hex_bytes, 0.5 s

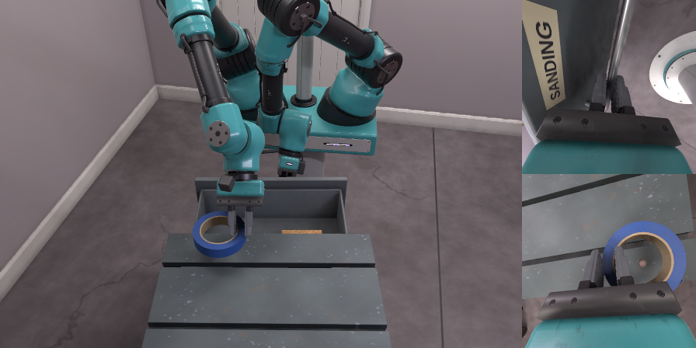R -65 738 717, -3 74 -67, -100 0 5, 21. L 36 935 1066, -22 87 -45, 2 46 89, 12. Camera 992, -2 63 77, 100 3 0

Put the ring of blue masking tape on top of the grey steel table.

A997B6BFE800800800FF879D4399F4800800800FF9
